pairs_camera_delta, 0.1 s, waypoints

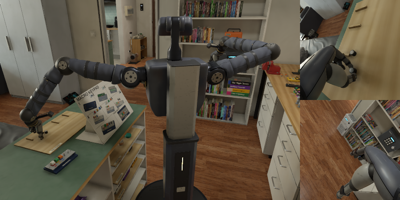R 466 -246 1558, 2 91 41, -14 -40 90, 96, tips 15 -12 123, 21 106 124, 4 106 125, -13 107 122, -28 104 102. L -637 211 1241, 2 91 41, 38 38 -84, 6, tips 15 -31 124, 16 -60 125, 7 -43 74, -10 -40 66, -21 -39 60. Base. Camera 714, -2 -91 -41

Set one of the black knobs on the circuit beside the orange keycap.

R: position x=+0 y=+0 z=+0 | L: position x=+2 y=-13 z=-7 grip=-6 thumb thumb_x=+1 thumb_y=-8 thumb_z=-2 index index_x=+2 index_y=+8 index_z=-3 middle middle_x=+0 middle_y=+0 middle_z=-4 ring ring_x=+0 ring_y=+0 ring_z=-4 little little_x=+1 little_y=+0 little_z=-4 | base forward=+1 left=+0 turn_left=+0.0
